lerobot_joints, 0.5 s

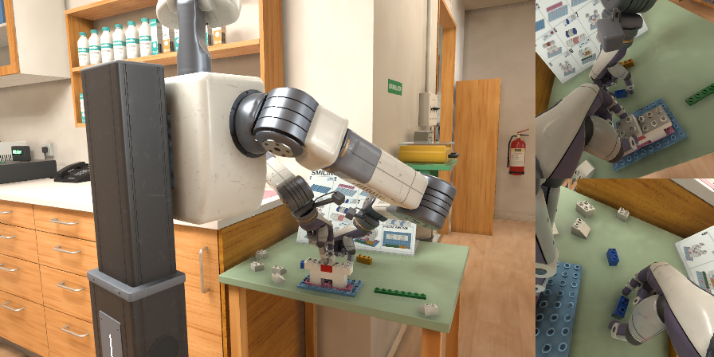R joints 57 29 -78 76 97 -56 -46, 521 -48 20, -18 2 -98, 13 99 0, 29, tips 15 16 124, 15 77 125, 6 43 74, -10 40 66, -21 39 60. L joints 78 1 -112 112 37 -94 139, 396 -91 87, 5 -17 -98, -96 -27 0, 14, tips 16 -26 124, 15 -66 125, 7 -45 63, -10 -42 56, -22 -42 51. Torso joints 688. Base. Camera -473 -663 447, 74 66 -14, 67 -74 -3
{"right_j1.pos": 56.5, "right_j2.pos": 28.9, "right_j3.pos": -77.9, "right_j4.pos": 75.6, "right_j5.pos": 97.0, "right_j6.pos": -56.3, "right_j7.pos": -46.1, "right_grip.pos": 30, "right_thumb_x.pos": 15.5, "right_thumb_y.pos": 16.4, "right_thumb_z.pos": 123.9, "right_index_x.pos": 15.1, "right_index_y.pos": 76.6, "right_index_z.pos": 125.4, "right_middle_x.pos": 6.2, "right_middle_y.pos": 43.2, "right_middle_z.pos": 74.1, "right_ring_x.pos": -9.6, "right_ring_y.pos": 39.9, "right_ring_z.pos": 66.2, "right_little_x.pos": -21.3, "right_little_y.pos": 38.6, "right_little_z.pos": 60.0, "left_j1.pos": 77.9, "left_j2.pos": 0.8, "left_j3.pos": -112.4, "left_j4.pos": 111.6, "left_j5.pos": 37.0, "left_j6.pos": -93.9, "left_j7.pos": 138.7, "left_grip.pos": 15, "left_thumb_x.pos": 15.7, "left_thumb_y.pos": -26.4, "left_thumb_z.pos": 123.7, "left_index_x.pos": 15.2, "left_index_y.pos": -65.8, "left_index_z.pos": 124.9, "left_middle_x.pos": 6.7, "left_middle_y.pos": -45.4, "left_middle_z.pos": 63.1, "left_ring_x.pos": -10.0, "left_ring_y.pos": -42.1, "left_ring_z.pos": 56.1, "left_little_x.pos": -21.9, "left_little_y.pos": -41.7, "left_little_z.pos": 51.0, "t1.pos": 688.3, "forward.pos": 0.0, "left.pos": 0.0, "turn_left.pos": 0.0}

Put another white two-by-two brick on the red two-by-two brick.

{"right_j1.pos": 56.6, "right_j2.pos": 28.9, "right_j3.pos": -77.9, "right_j4.pos": 75.7, "right_j5.pos": 97.0, "right_j6.pos": -56.3, "right_j7.pos": -46.1, "right_grip.pos": 30, "right_thumb_x.pos": 15.5, "right_thumb_y.pos": 15.7, "right_thumb_z.pos": 123.9, "right_index_x.pos": 15.4, "right_index_y.pos": 77.1, "right_index_z.pos": 125.4, "right_middle_x.pos": 6.1, "right_middle_y.pos": 43.2, "right_middle_z.pos": 74.2, "right_ring_x.pos": -9.7, "right_ring_y.pos": 40.0, "right_ring_z.pos": 65.8, "right_little_x.pos": -21.0, "right_little_y.pos": 39.1, "right_little_z.pos": 59.6, "left_j1.pos": 78.5, "left_j2.pos": 0.4, "left_j3.pos": -112.8, "left_j4.pos": 111.6, "left_j5.pos": 37.9, "left_j6.pos": -93.9, "left_j7.pos": 139.0, "left_grip.pos": 1, "left_thumb_x.pos": 21.2, "left_thumb_y.pos": -68.3, "left_thumb_z.pos": 103.8, "left_index_x.pos": 23.5, "left_index_y.pos": -24.1, "left_index_z.pos": 102.1, "left_middle_x.pos": 6.7, "left_middle_y.pos": -44.6, "left_middle_z.pos": 63.7, "left_ring_x.pos": -10.2, "left_ring_y.pos": -42.3, "left_ring_z.pos": 55.9, "left_little_x.pos": -21.3, "left_little_y.pos": -41.3, "left_little_z.pos": 51.4, "t1.pos": 687.7, "forward.pos": -0.1, "left.pos": 0.0, "turn_left.pos": 0.0}
